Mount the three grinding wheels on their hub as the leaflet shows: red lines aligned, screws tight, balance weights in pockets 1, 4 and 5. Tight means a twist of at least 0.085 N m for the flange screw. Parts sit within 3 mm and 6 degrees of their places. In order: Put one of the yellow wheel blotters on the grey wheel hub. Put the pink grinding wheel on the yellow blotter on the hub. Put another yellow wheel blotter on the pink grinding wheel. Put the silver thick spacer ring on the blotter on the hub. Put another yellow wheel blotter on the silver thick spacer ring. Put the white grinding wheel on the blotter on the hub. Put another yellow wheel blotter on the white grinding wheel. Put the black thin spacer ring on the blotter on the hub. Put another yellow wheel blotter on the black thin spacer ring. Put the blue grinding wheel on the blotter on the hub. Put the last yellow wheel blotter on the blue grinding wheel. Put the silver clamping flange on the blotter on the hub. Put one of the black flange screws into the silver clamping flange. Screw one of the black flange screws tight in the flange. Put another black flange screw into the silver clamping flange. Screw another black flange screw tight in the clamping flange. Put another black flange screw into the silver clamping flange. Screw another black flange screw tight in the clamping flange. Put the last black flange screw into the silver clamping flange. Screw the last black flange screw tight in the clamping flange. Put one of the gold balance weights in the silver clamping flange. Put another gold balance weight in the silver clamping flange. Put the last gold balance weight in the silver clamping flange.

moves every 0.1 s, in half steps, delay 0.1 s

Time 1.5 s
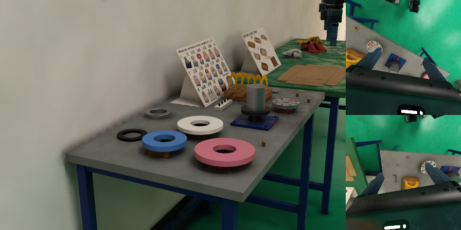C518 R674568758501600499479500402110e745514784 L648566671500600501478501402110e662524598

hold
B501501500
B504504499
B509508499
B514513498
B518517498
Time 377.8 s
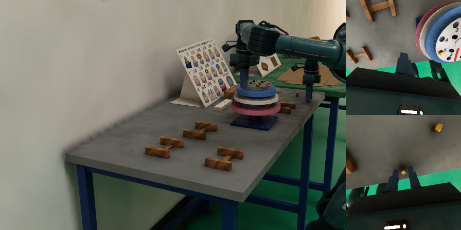C518 R658648755499600500549500587026e728566762 L564603657500600499581500558000e564547582

R500500500
hold
hold
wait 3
R500494500
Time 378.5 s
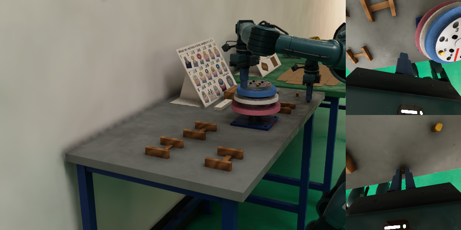C518 R658647755499600500549500587011e728566762 L564603657500600499581500558000e564547582

R498484498
R491468493500496500500
R480456485500492500500
R458450470500484500500
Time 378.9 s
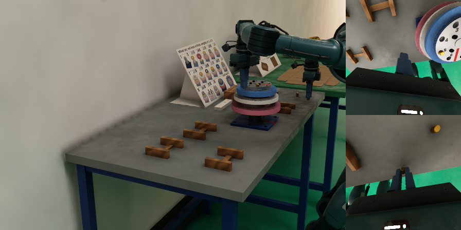C518 R657643754499600500547500588011e729566762 L564603657500600499581501558000e564547582

R439450456500476500500
R427450446500470498500
R421452443500468500500e400474525
R419454443500468500500
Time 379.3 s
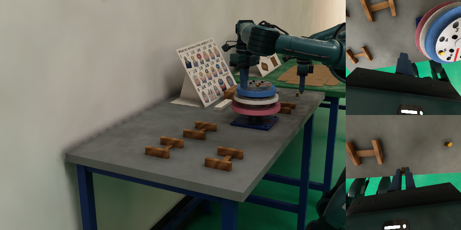C518 R644632745500600500531500595011e716561766 L564603657500600499581501558000e564547582

R421456443500468500500
R419454443500468500500 L500500500
R419454443500468502500
R419456443500468502500
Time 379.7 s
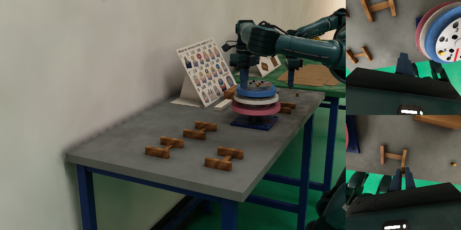C518 R627623732500600501508499600011e694555769 L564603657500600499581501558000e564547582

R421456443500468500500
R421454441500468500500
R421454443500468502500
R419454443500468502500e413470460
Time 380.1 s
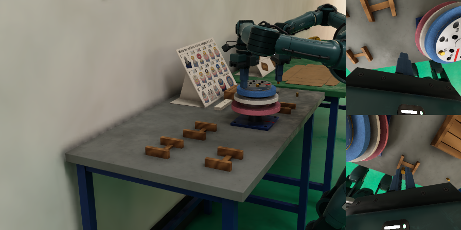C518 R610614720500600501484499599011e673549765 L564603657500600499581501558000e564548582

R421456443500468500500
R425458445500470500500
R430464448500472500500
R441472458500476502500
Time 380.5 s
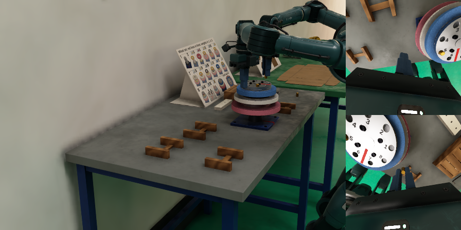C518 R594605708500600500463500593011e656544755 L564603657500600499581501558000e564547582

R450482463500480502500
R463494475500484500500
R474504482500490500500
R487508492
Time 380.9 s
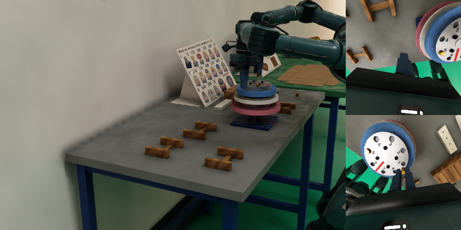C518 R585602701500600500450500587011e645543747 L564603657500600499581501558000e564547582

R494508497500498502500
hold
hold
hold
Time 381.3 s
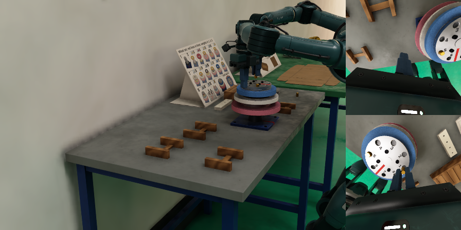C518 R584603700499600500449500586011e644544746 L564603657500600499581500558000e564547582

hold
hold
R502500502
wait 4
R500502500
R500504500
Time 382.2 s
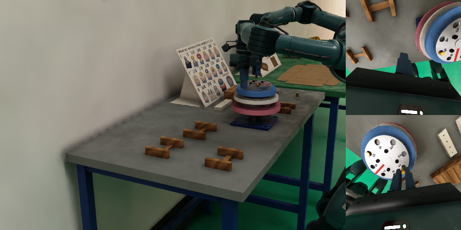C518 R584603701499600500449500586011e644544746 L564603657500600499581500558000e564547582

R500506502
R500508502
R500510502
R500510502
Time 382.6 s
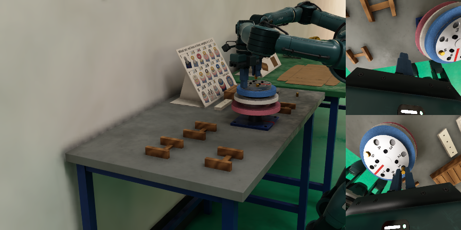C518 R584604701499600500449500586011e644545747 L564603657500600499581500558000e564547582

R500510502
R500510500
R500510500
R500512500
